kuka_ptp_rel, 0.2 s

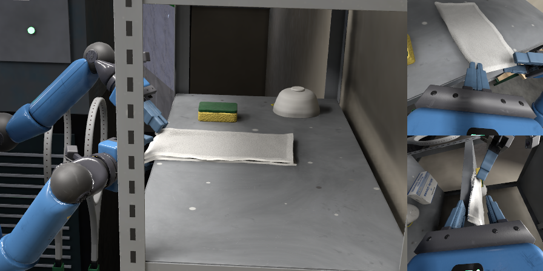R joints 67 9 134 82 -88 53, 418 -443 1376, 96 27 -5, 4 3 100, 49. L joints -46 54 80 27 -84 157, 513 -373 1399, 16 -81 -56, -98 -19 0, 4. Torso joints 843. Camera -360 -1473 1885, 64 69 -34, 74 -67 2

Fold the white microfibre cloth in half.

R: PTP_REL {A1 -0.04, A2 0.00, A3 -0.08, A4 -0.04, A5 0.03, A6 -0.06}
R: GRIP(16.6)
L: PTP_REL {A1 0.00, A2 0.02, A3 -0.06, A4 0.00, A5 0.03, A6 -0.01}
L: GRIP(0.0)
